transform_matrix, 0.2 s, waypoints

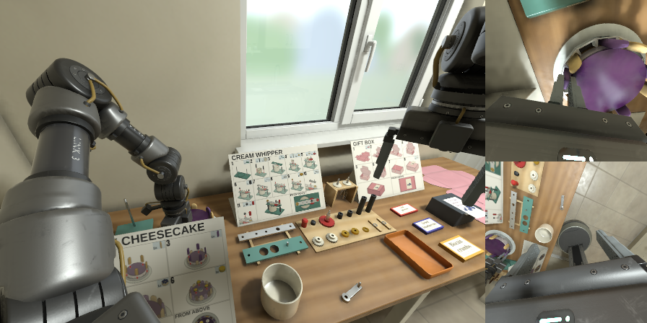R 527 1 1168, 0 0 -100, 0 -100 0, 110. L 334 510 819, 0 0 -100, 84 54 0, 11. Base. Camera 120 59 1358, 67 57 -47, 64 -77 0
right matrix: 1.000 0.000 0.000 0.527 0.000 -1.000 0.000 0.001 0.000 0.000 -1.000 1.168; gripper: 0.110
left matrix: -0.538 0.843 -0.001 0.334 0.843 0.538 0.003 0.510 0.003 0.001 -1.000 0.819; gripper: 0.011
base: 0.000 0.000 0.000

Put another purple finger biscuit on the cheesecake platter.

left gripper: 0.022
